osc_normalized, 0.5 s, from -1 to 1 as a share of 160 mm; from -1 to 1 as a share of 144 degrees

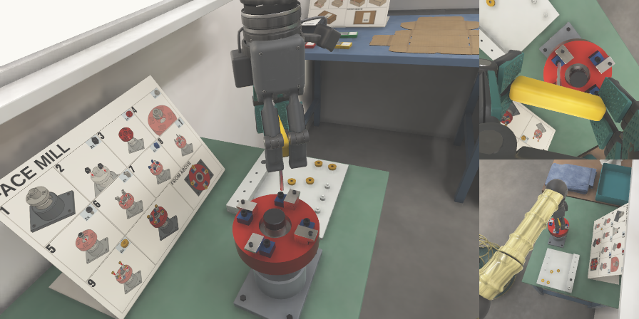R 738 86 274, 1 0 -100, -37 93 0, 82. Base. Camera 658 434 522, 30 -73 -61, -95 -28 -14

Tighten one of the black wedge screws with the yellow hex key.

[0.025, 0.005, -0.029, -0.003, -0.001, 0.167, -0.30, 0.000, 0.000, 0.000]
